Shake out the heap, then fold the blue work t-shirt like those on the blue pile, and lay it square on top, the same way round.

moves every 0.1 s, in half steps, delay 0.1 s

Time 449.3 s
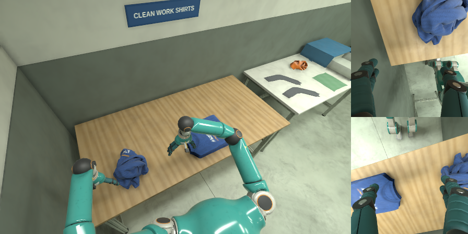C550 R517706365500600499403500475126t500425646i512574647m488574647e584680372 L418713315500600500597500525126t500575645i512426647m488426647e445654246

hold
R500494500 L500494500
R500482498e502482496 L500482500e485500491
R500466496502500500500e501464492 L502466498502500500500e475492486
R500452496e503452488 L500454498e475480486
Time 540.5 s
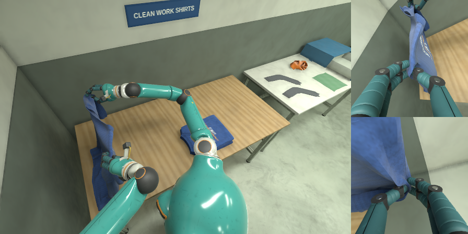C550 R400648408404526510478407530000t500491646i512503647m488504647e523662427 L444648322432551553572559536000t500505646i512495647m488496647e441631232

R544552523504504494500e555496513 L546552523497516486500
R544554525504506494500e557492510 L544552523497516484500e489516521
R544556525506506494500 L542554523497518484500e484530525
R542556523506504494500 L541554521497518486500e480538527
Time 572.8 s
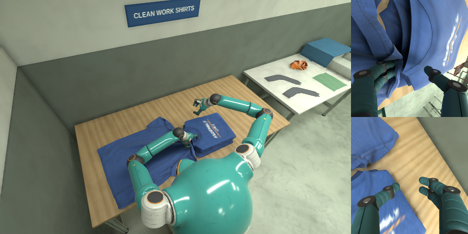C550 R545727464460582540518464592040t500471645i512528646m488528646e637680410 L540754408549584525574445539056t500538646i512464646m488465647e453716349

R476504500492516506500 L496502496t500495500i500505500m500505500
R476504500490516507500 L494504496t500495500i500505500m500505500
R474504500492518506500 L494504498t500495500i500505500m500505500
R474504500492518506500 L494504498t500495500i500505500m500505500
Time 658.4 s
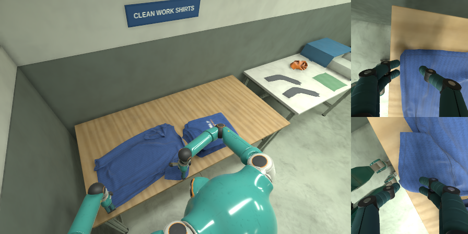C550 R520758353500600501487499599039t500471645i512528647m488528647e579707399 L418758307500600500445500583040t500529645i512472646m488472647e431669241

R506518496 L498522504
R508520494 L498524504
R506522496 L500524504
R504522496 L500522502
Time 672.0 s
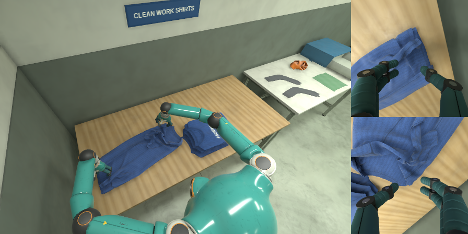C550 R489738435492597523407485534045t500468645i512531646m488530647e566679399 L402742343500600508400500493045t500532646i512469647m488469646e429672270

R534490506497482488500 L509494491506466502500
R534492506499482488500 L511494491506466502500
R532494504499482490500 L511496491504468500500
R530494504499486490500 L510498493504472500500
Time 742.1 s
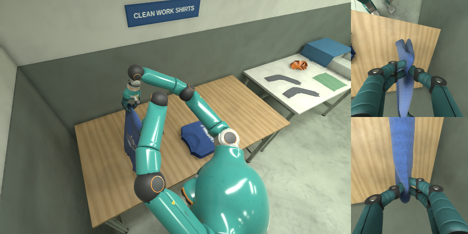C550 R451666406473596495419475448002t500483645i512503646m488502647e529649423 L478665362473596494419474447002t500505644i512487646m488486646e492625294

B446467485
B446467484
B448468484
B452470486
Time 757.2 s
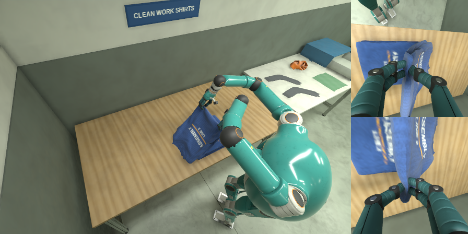C550 R556709451473596497414474455002t500483645i512503646m488502646e641671473 L580707405475597492415474455002t500505644i512487646m488486646e564639344

R464500476500498502500 L467498478 B492486495
R464498474500498502500 L468498476500498500500 B492486495
R464498476500498500500 L469500478 B492486495
R467500478500498500500 L471500478500498500500 B492486495
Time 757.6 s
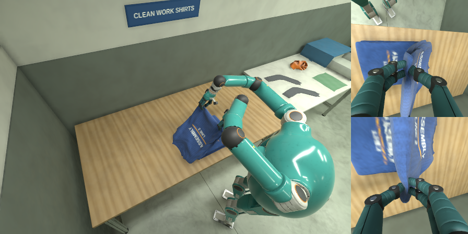C550 R555709451472596497415474455002t500483645i512503646m488502646e641670473 L579707405475597491415474455002t500505644i512487646m488486646e565639343

R469500478500498500500 L471500478500496500500 B492486495
R469498478 L471500480 B492487495
R469498478500498500500 L471500482 B493487496
R471500478 L473498482 B493488496
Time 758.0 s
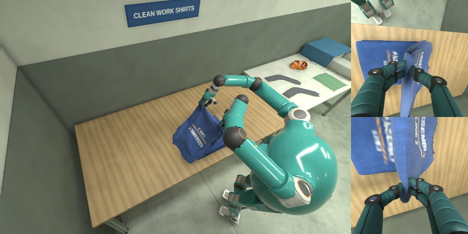C550 R556709451473596497414474455002t500483645i512503646m488502646e642670472 L580707405476597491415474455002t500505644i512487646m488486646e567640343

R471500480500498502500 L473500482500498500500 B493488496
R473500482 L475500482 B494489496
R475498482 L477500483 B494489496
R475500484500498500500 L477500485500498500500 B494490496
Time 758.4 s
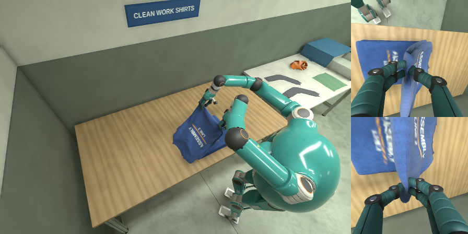C550 R556709451472596497415474455002t500483645i512503646m488502646e642670472 L579707405475597491415474455002t500505644i512487646m488486646e569640342

R477500483 L479500485 B494490497
R477498483 L481498485 B495491497
R479498485 L481498485 B495492497
R481500489500498500500 L481500487498498500500 B495492497
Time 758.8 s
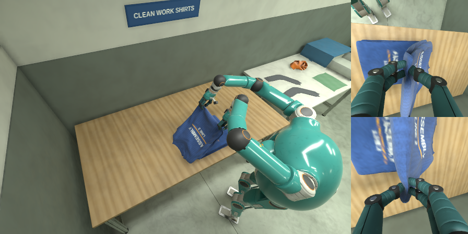C550 R556708451472596497415474455002t500483645i512503646m488502646e643670470 L580707405476597492414474455002t500505644i512487646m488486646e570640341

R483500487 L483500489 B496493498
R485498489 L487500491 B496494498
R485500491 L487500491 B497494498
R487500491 L487500491 B497494498
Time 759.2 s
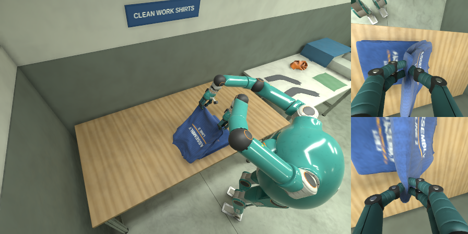C550 R556709451472596497415474455002t500483645i512503646m488502646e643670469 L580707405476597491415474455002t500505644i512487646m488486646e572640341

R490500493 L490500495 B498495498
R492500495 L492500497 B498497499
R492500497 L494498494 B498498499
R494498496 L496498494502498500500 B499498499
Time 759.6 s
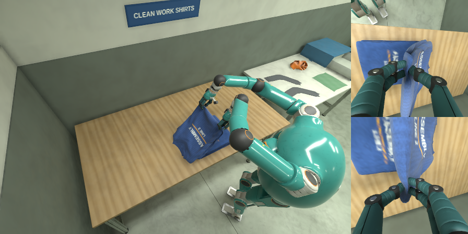C550 R556709452472596497414474455002t500483645i512503646m488502646e644670468 L580707406476597491414474455002t500505644i512487646m488486646e573640341

R498498496 L498500498
L500500502500500500500 B499499500
hold
hold
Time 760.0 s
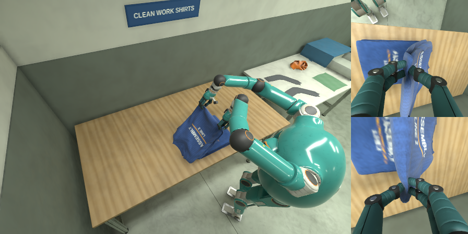C550 R556709452472596497414474455002t500483645i512503646m488502646e644670468 L580707406476597491415474455002t500505644i512487646m488486646e573640341

hold
R498500500
hold
L500500500
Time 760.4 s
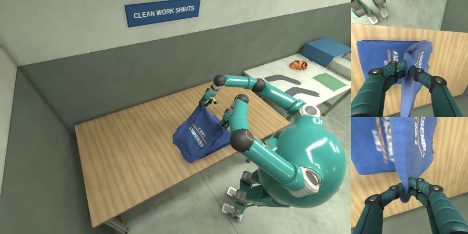C550 R556709451472596497414474455002t500483645i512503646m488502646e644670468 L580707406476597491415474455002t500505644i512487646m488486646e573640341

hold
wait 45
R504502502 L504502502
R510506503498500502500 L510506505500500502500
R517508509 L516510507498500502500
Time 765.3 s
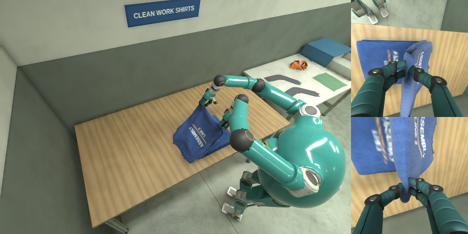C550 R556709452472596497414474455002t500483645i512503646m488502646e645670469 L580707406476597491415474455002t500505644i512487646m488486646e573640342

R521512513498500502500 L521510509498500504500
R523514511496500502500 L525512512498500504500
R527516512496500504500 L527516512496500504500
R529518514496498504500 L527518512496500504500
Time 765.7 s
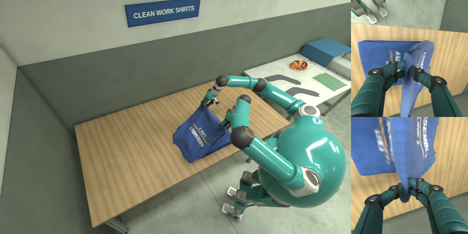C550 R561712454470595495415471456002t500483645i512503646m488502646e651673475 L585710408473596490415471455002t500505644i512487646m488486646e576641347

R529518514496498504500 L527518512498500504500
R527518512496500504500 L527520512498500504500
R525520512496500504500 L527520512498500506500
R525520514496498502500 L527520512498500506500
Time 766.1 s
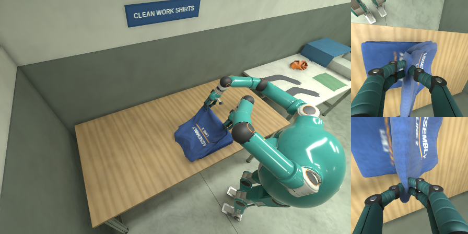C550 R567716456466594493416467456002t500483645i512503646m488502646e658677480 L591714411470594488417467456002t500505644i512487646m488486646e579642353

R525520512496498502500 L527520512496502504500
R527520512496500504500 L525520512496502504500
R527522512496500504500 L525520512498500504500
R525520512496500504500 L525520512498500504500
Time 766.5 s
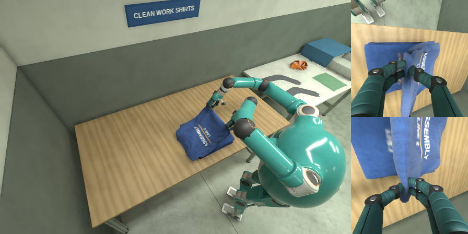C550 R572720459464593490418463457002t500483645i512503646m488502647e666681484 L596719413466593486418463457002t500505644i512487646m488487646e583644360

R523520513496498504500 L525520512498500504500
R523522513496498504500 L525522512498500504500
R525522512496500504500 L525522512496500506500
R525522512496500504500 L525522512496500506500
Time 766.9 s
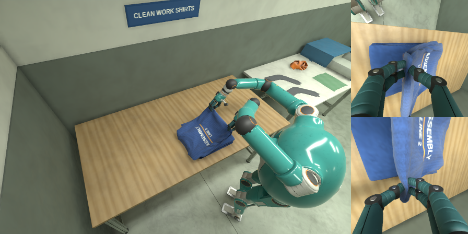C550 R578725462461591487419459457002t500483645i512503646m488502647e673684487 L601723416463591484419460457002t500505644i512487646m488487646e588647367

R523522513496500504500 L525522512498500506500
R523524513496500504500 L523524513498500504500
R523524513496500504500 L523524511496500504500
R523524513494498506500 L523524511496500506500
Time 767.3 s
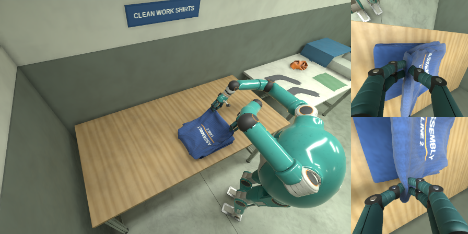C550 R583730464458589485421455458002t500483645i512503646m488502647e681687490 L607728419459589482421455458002t500505645i512487646m488487646e593650373

R523524513 L525524512498500506500
R523526513496500504500 L523526513498500506500t500475484
R519526511496500506500t500527486e534506506 L519528511498502506500
R517528509496500506500 L517528509496502504500
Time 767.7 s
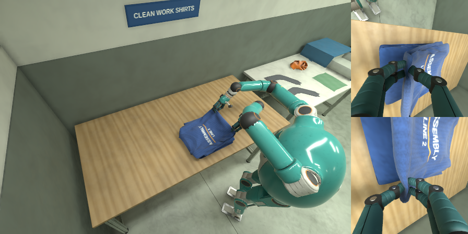C550 R588735467454587482423451459002t500484645i512503646m488502647e689690491 L611734421455587480423451459002t500505645i512487646m488487645e599654378

R517528509496500506500 L516528507496500504500
R515530509494500506500 L516530507496500506500
R513530509494498506500 L514528507497500508500
R512532507494498506500 L512530507497500508500
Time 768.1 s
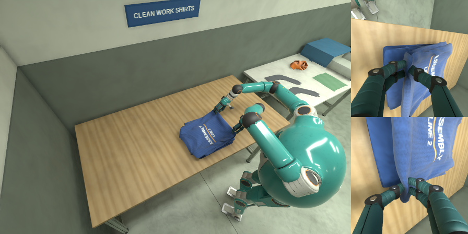C550 R591742469450584479426446461002t500484644i512503646m488502647e695693491 L615740423451584478425446461002t500505645i512487646m488487645e605659383

R512532507494500506500 L512532507498500506500
R510530505496500506500 L510530505498500506500
R508526503498500504500 L508526503498500506500
R504520504498500504500 L506520502498500504500
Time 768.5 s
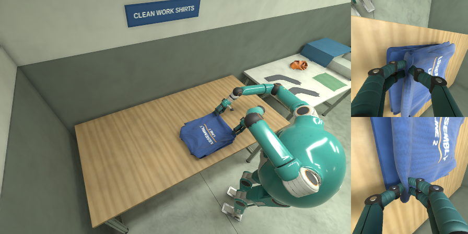C550 R593748470446581476428441462002t500484644i512503646m488502647e699696491 L617747424447581476428442462002t500505645i512487646m488487645e610664386

R502514502 L502514502498500502500
R502508500498500502500
L502502500
hold
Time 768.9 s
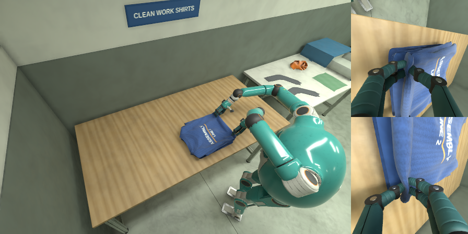C550 R594751470445580475430439463002t500484644i512503646m488502647e700698491 L617749424445580475429440462002t500505645i512487646m488487645e612666387

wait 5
R502500502 L500500502
L502502502
R506502504 L506502504498500502500
R508504505 L510502505
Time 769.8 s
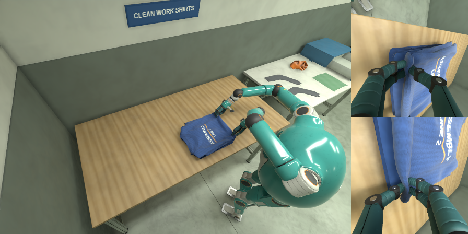C550 R594751470445579475430439463002t500484644i512503646m488502647e701697491 L618750424445580475429440462002t500506645i512487646m488487645e613667387

R510504505498500502500 L512504505
R510504505 L510504505500500502500
R508502505 L506502504
R504500504 L504502502
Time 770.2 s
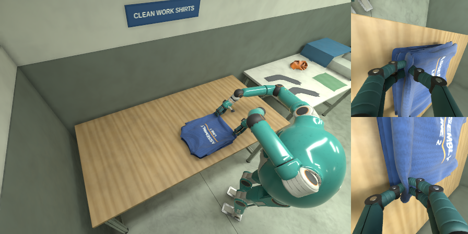C550 R596752471444579474430438463002t500484644i512503646m488502647e703697491 L620750426444579474430439463002t500506645i512487646m488487646e615668388

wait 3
Rm500479488 Lt500476484m500518492
Rt500518492i500490493m500490493 Lt500486491i500512495m500510495
Rt500499499i500511499m500511499 Lt500508499i500495500m500495500
Rt500486501i500524500m500526500 Lt500524501i500484501m500484501
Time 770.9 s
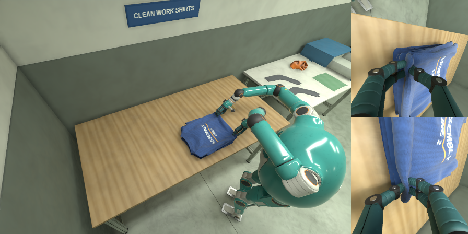C550 R596752472444579474430438463003t500484644i512504646m488504647e704697491 L620750426444579474430439463003t500506644i512487646m488486645e615668388

Rt500483501i500524500m500527500 Lt500526501i500481501m500482501
Rt500484501i500521500m500522500 Lt500521501m500486501
Rt500493501i500510501m500509500 Lt500508500i500494500m500494500
Rt500499500
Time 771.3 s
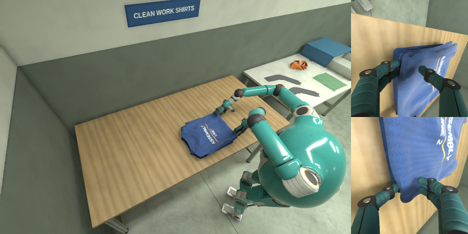C550 R596752472444579474430438463044t500468645i512529646m488530646e704697491 L620750426444579474430439463045t500532645i512470647m488470646e615668388

hold
Rt500501500i500499500m500499500 Lt500499500
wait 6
R502500500
L502500502
R504500502 L506500502
R508500503 L508498503
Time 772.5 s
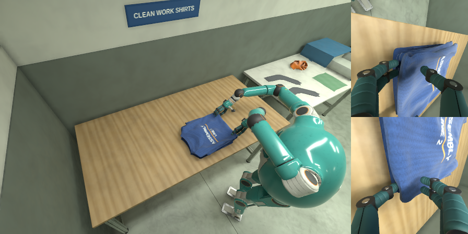C550 R597752472444579474430438463045t500468645i512531647m488531647e704697491 L621750426444579474430439463045t500532645i512469647m488469646e616668388

R512500505 L510498505
R514498507 L514498507
R517498509 L519498509
R517496511 L519498511
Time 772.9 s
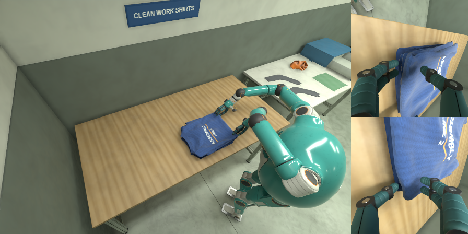C550 R600751473444579474430438463045t500468645i512531647m488531647e707696491 L624750427444579474430439463045t500532645i512469647m488469646e619669389

R519496511 L519496511
R523494513502500498500 L523494513500500498500
R527492514502500494500 L525492514502500496500
R527490514504500494500 L527490514504500494500
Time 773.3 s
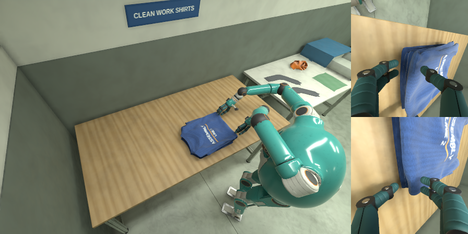C550 R605750476445580475429440463045t500468645i512531647m488531647e711693491 L629749430446580475429440462045t500532645i512469647m488469646e623670390

R525488512504500494500 L525486512503500492500
R517484509503500492500 L517484509505500492500
R508480503505500492500 L506480504505502492500
R502476500507500492500 L500476500505502492500
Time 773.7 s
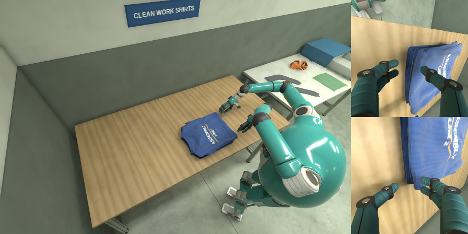C550 R609747478450584478426445461045t500468645i512531647m488531647e713689492 L633745432450584478426446461045t500532645i512469647m488469646e622667390

R498470500507500490500 L500470500507500492500
R498464498507500490500 L498466498507500492500
R498460498507502490500 L496460498507500490500
R496456496507502490500 L494456496507500490500
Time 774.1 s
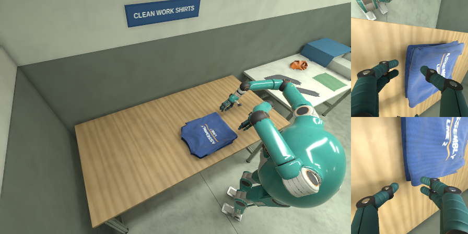C550 R609739478456588483422453459045t500468645i512531647m488531647e709685492 L632738432456588483422453458045t500532645i512469647m488469646e615661387

R494452494505500492500e476474504 L494452496505502490500
R492454495505500492500 L494454496505502492500
R494458496505502492500 L492458497506500494500
R494466496506502494500 L494466496504500494500
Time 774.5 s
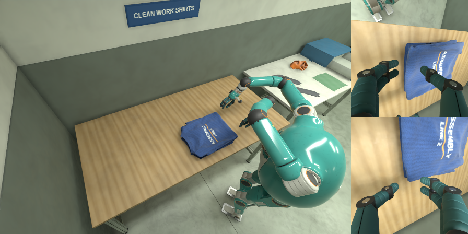C550 R607729477462592487419460457045t500468645i512531647m488531647e704680493 L631728431462592488419460457045t500532645i512469647m488469646e609654383

R496476498 L496476498502500496500
R498488500 L498488500
R498496500
hold
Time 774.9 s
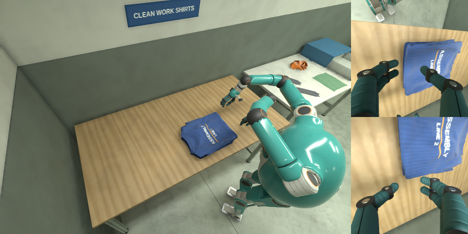C550 R607726477463592489418462457045t500468645i512531647m488531647e702679493 L631725431464592489418462457045t500532645i512469647m488469646e607652382

R500500500
Rt500496500i500504500m500504500 L498500498t500505500i500496500m500496500
R506496500502500500500t500487500i500513500m500512500 L498496496502502498500t500513500i500487500m500487500
R512494499t500479500i500521500m500520500 L496492494t500521500i500479500m500479500
R520488501504500498500t500476500i500526500m500526500 L492486493504504500500t500525500i500474500m500474500
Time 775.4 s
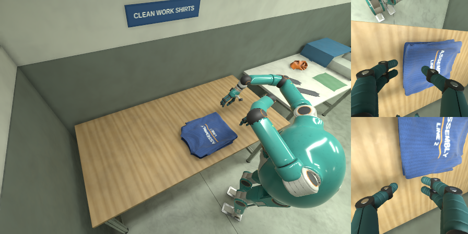C550 R607726477463592489418462457059t500461646i512537647m488537647e703678493 L630724431464593490417463457060t500539646i512462647m488462646e606651381

R528484500506500498500t500475500i500527499m500524500 L491482491506506500500t500527500i500473500m500473500
R534480500506500500500t500477501i500521500m500524500 L489478487506508498500t500522501i500476500m500476500
R538480500506502500500t500485501 L487474485506510498500
R540478499508502499500t500493500i500509499m500510499 L485474485506510498500t500506500i500493499
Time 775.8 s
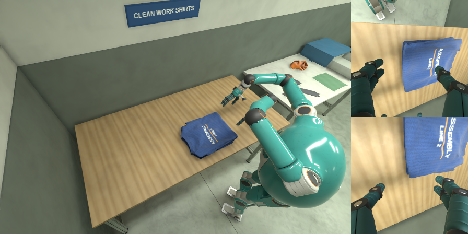C550 R614722477464593493418465455120t500430647i512568647m488568647e710674493 L628720428465593495415466460123t500570646i512430647m488430647e600647377

R540478499508502498500t500495498 L485474485506510498500t500504499m500498500
R540478499506502498500t500498499 L485474485508510498500t500502499
R540478499506500498500t500498499i500501500 L485474485508508498500
R540478499508500498500 L485474483506508498500
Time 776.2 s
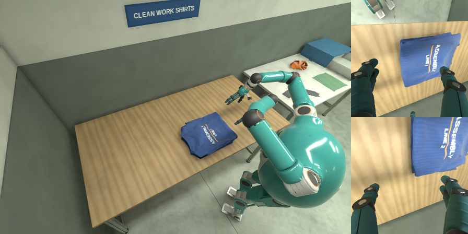C550 R623717477465594499417468455126t500425646i512574646m488574647e718668491 L625714425466594503412469465126t500575646i512427647m488426647e594643370

R540476499508502499500 L487474485506510498500
R540476501506502500500 L487474485506510498500
R540478501506500498500 L485474485506508498500
R540478499508500498500 L485474485508508498500
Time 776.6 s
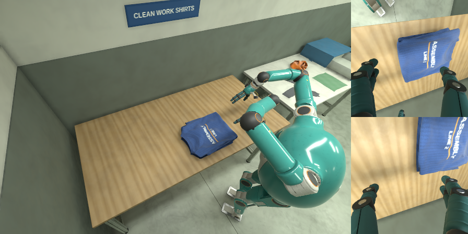C550 R631712477465594504416471454126t500425645i512574647m488574647e726661487 L622709422468594510409473470126t500575646i512426646m488426647e588640363

R540478499508502498500 L485474485508510498500
R540478499506502500500 L485474483506510498500
R540478499508500499500 L485474485506508498500
R540476499508500498500 L487474485506508498500
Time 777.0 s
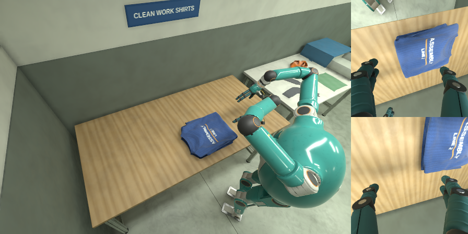C550 R640707477466594510416475453126t500425645i512574647m488574647e735652481 L618703419471594518406476475126t500575646i512426646m488426647e583638356

R538478500506502498500 L487476485508510498500
R538478500506502500500 L485476485508510498500
R540478499508502499500 L485474485506508498500
R536478502 L487476485506508498500
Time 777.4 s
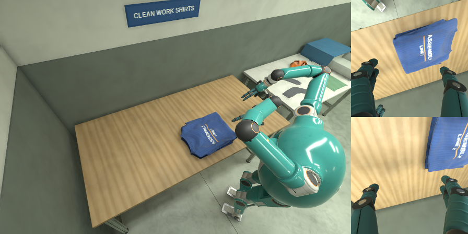C550 R649702477467593516415478452126t500425645i512574647m488574647e744643472 L615698415474593525404479480126t500575646i512426646m488426647e578636347

R532484502504500498500 L489480487506508498500
R522488501504500498500 L492486493
R514492499504500500500 L494490496502504500500
R508496499 L496494498
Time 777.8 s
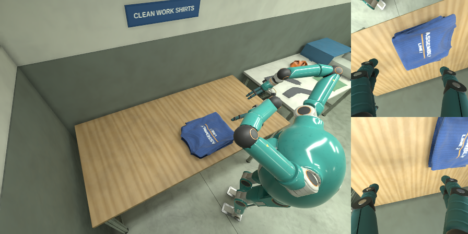C550 R655698477468593519415481452126t500425645i512574647m488574647e749639465 L613694413477593529403481484126t500575646i512426646m488426647e576636342

hold
hold
R500500502
hold
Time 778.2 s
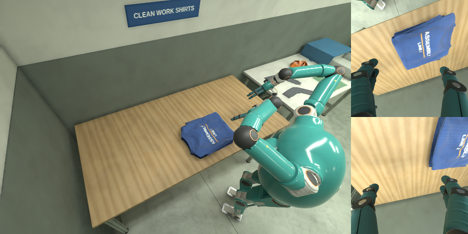C550 R656698477468593520415481452126t500425645i512574647m488574647e749639465 L613693413477593530403481485126t500575646i512426646m488426647e576636342

hold
hold
hold
hold
